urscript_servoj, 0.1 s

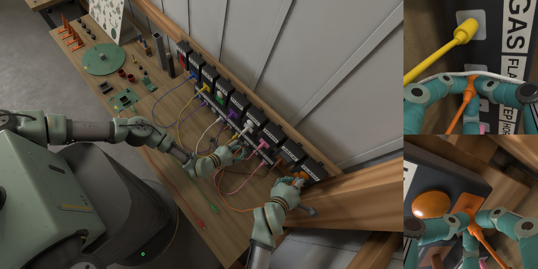R joints 46 60 -52 97 40 -48 -118, 661 -414 169, 88 -1 -48, -48 0 -88, 7, tips 0 -10 143, 11 8 145, -10 6 145. L joints 58 -15 -102 50 3 -70 -29, 658 -174 47, 95 -15 -29, 33 40 86, 7, tips 0 12 145, 10 -6 145, -10 -5 145. Torso joints 415. Base. Camera 298 -284 894, 28 30 -91, 76 -65 2
servoj([0.8042, 1.0514, -0.9089, 1.6917, 0.7058, -0.8366, -2.0600]) # right
rq_move(242) # right
set_thumb([0.000, -0.010, 0.143]) # right
set_index([0.011, 0.008, 0.145]) # right
set_middle([-0.010, 0.006, 0.145]) # right
servoj([1.0042, -0.2543, -1.7740, 0.8650, 0.0506, -1.2143, -0.5047]) # left
rq_move(242) # left
set_thumb([0.000, 0.012, 0.145]) # left
set_index([0.010, -0.006, 0.145]) # left
set_middle([-0.010, -0.005, 0.145]) # left
set_torso([0.415])
set_base([0.000, 0.000, 0.0000])

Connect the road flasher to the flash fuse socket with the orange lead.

servoj([0.8314, 1.0196, -0.9210, 1.6350, 0.7164, -0.8193, -2.0954]) # right
rq_move(213) # right
set_thumb([0.000, 0.010, 0.129]) # right
set_index([-0.023, -0.009, 0.116]) # right
set_middle([0.024, -0.008, 0.116]) # right
servoj([1.0174, -0.2769, -1.7872, 0.7766, 0.0392, -1.1382, -0.5081]) # left
rq_move(204) # left
set_thumb([0.000, -0.014, 0.127]) # left
set_index([-0.023, 0.013, 0.116]) # left
set_middle([0.022, 0.013, 0.116]) # left
